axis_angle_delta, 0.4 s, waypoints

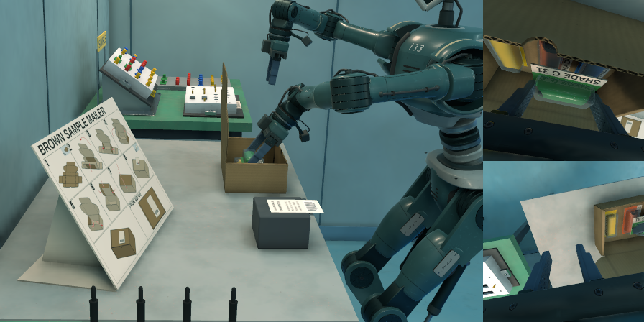R 456 -238 1035, 14 0 -99, -3 100 -1, 40. L 532 30 871, 61 -1 -79, 0 100 -1, 84. Base. Camera 709 1755 1398, -8 -95 -30, -100 7 4

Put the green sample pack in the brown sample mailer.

right position: 0.0 0.0 -0.1
left position: -0.1 -0.1 -1.5; rotation: -0.05 0.78 -0.63 0.1; gripper: 8.2
base: 0.0 0.0 0.0
